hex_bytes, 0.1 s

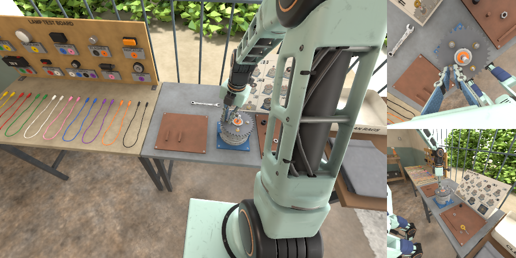R 151 576 460, 0 100 0, 82 0 -58, 12. Base. Camera 711, 0 82 57, 100 0 0

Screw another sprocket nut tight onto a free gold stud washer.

8037EE800800802A01EFE800800800
